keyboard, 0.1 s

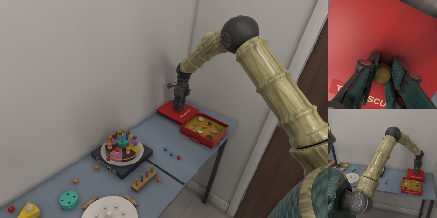R 153 663 1084, 0 100 0, 52 0 86, 20. Base. Camera 714, 5 53 84, 100 -10 0

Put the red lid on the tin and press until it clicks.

> d1 r8 s1 x20
